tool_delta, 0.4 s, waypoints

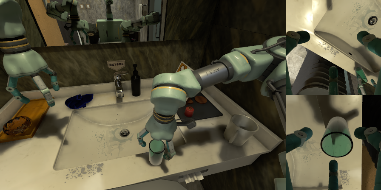R 53 405 259, -3 100 6, -49 4 -87, 79, tips 0 -47 146, 41 24 147, -41 24 147. L -327 250 335, 0 100 0, 16 0 99, 88, tips 0 52 147, 45 -26 147, -45 -26 147. Base. Head -10 36. Camera 503, 0 59 81, 100 0 0

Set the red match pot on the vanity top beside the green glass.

R463390479496506510483t500509500i493495500m508496500 L501500500500500500501t500500501i500500500m499500500 B500500500
